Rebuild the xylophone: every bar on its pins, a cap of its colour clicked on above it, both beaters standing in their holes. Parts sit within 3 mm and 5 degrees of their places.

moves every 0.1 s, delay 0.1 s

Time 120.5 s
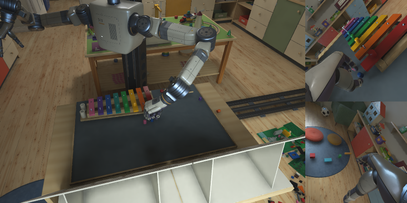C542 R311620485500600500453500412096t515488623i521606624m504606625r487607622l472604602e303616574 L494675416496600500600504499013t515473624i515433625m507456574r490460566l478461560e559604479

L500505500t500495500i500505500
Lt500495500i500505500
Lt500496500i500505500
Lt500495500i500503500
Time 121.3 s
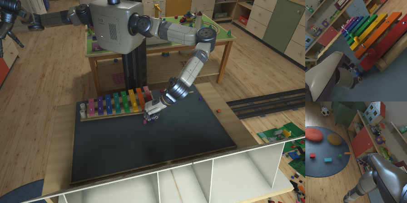C542 R311620485500600500453500412096t515488623i521606624m504606625r487607622l472604602e303616574 L494674416496600500600504499002t515466624i516440625m507456572r490460564l479461558e559605479

L470467505500504500500i503517494m500500497r500500497l501500498
L457470507500506500500m500500497l501500498
L450475508500507501500m500500497r500500497l500500498
L446481508500508501500m500500497r500500497l500500498e482523476
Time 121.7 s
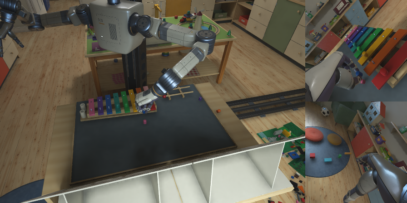C542 R311620485500600500453500412096t515488623i521606624m504606625r487607622l472604602e303616574 L482663418496600500600504493002t515465624i516440625m507456569r490460561l479461555e558607477

L445485509500508501500
L443488509500508500500t502484495m500500497r500499497l500499498
L442492509500508500500
L443496509500508501500m500500497l500499498
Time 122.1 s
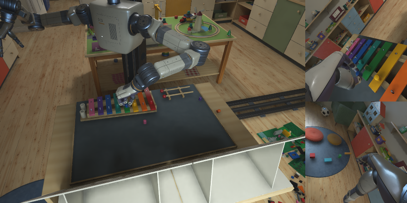C542 R311620485500600500453500412096t515488623i521606624m504606625r487607622l472604602e303616574 L461657421496600501598505483002t515465624i516440625m507456566r490459558l479460553e550616467

L447501509500507501500
L460508507500505501500m500499498r500499499l500499499
L474512504500503501500
L488510502
